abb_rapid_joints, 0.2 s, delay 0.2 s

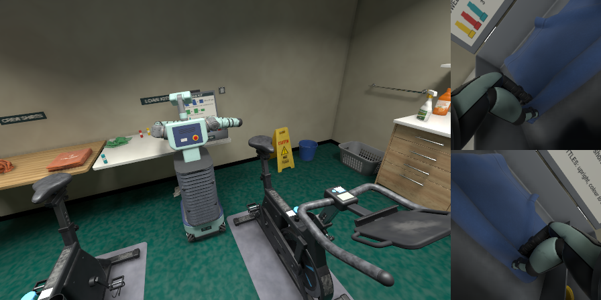R joints 32 77 -21 145 82 -102 98, 404 -258 47, -9 0 -100, 100 1 -9, 2, tips 13 23 105, 18 38 104, 4 37 105. L joints 93 25 -76 119 97 -127 154, 404 -47 47, -10 0 -100, -100 0 10, 3, tips 12 -25 105, 18 -40 105, 2 -42 104. Torso joints 161. Base. Camera -1503 83 822, 86 -23 -46, -29 -95 -8
T_ROB_R: MoveAbsJ [31.7,77.5,-21.2,144.6,82.2,-101.8,97.9], vmax, fine, tool0;
T_ROB_R: g_MoveTo 2.4;
T_ROB_R: Set_thumb [13.2,22.7,104.7];
T_ROB_R: Set_index [17.9,38.1,104.1];
T_ROB_R: Set_middle [3.6,37.3,104.7];
T_ROB_L: MoveAbsJ [93.1,25.5,-75.7,119.0,96.5,-127.2,154.3], vmax, fine, tool0;
T_ROB_L: g_MoveTo 3.3;
T_ROB_L: Set_thumb [12.1,-25.2,104.5];
T_ROB_L: Set_index [18.4,-40.2,104.9];
T_ROB_L: Set_middle [1.6,-41.8,104.1];
Set_torso [160.7];
Set_base [0.0,0.0,0.0];

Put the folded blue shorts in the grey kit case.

T_ROB_R: MoveAbsJ [30.2,76.7,-20.7,144.3,84.0,-101.8,94.8], vmax, fine, tool0;
T_ROB_R: g_MoveTo 0.1;
T_ROB_R: Set_thumb [17.0,60.1,87.0];
T_ROB_R: Set_index [14.1,17.3,91.3];
T_ROB_R: Set_middle [4.9,26.1,97.5];
T_ROB_L: MoveAbsJ [91.3,25.3,-75.6,120.0,95.2,-126.1,151.7], vmax, fine, tool0;
T_ROB_L: g_MoveTo 0.0;
T_ROB_L: Set_thumb [16.7,-60.9,87.4];
T_ROB_L: Set_index [13.6,-17.0,90.5];
T_ROB_L: Set_middle [4.6,-32.0,98.4];
Set_torso [161.7];
Set_base [0.0,-0.1,0.0];
